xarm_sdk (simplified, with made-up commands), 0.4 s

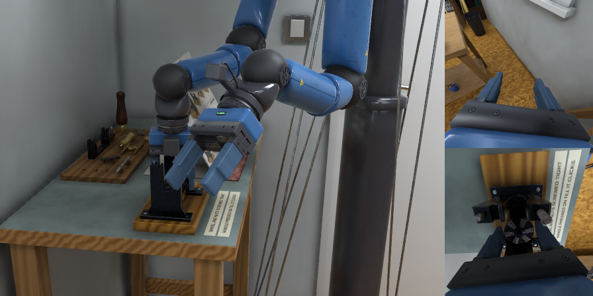R 417 158 73, 0 0 -100, -98 20 0, 65. L 432 532 231, 61 55 -57, 55 -81 -18, 66. Base. Camera 532 1212 514, -19 -93 -32, -98 20 1
right.set_servo_cartesian([417.2, 157.8, 73.1, 179.8, -0.1, -101.7])
right.set_gripper_position(590)
left.set_servo_cartesian([431.7, 532.3, 231.0, -162.3, -53.0, 20.0])
left.set_gripper_position(597)
base.move(0.0, 0.0, 0.0)

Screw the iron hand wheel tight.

right.set_servo_cartesian([416.9, 158.8, 72.8, 179.8, 0.0, -50.7])
left.set_servo_cartesian([431.7, 532.2, 231.1, -162.3, -53.0, 20.0])
base.move(0.1, 0.0, 0.0)
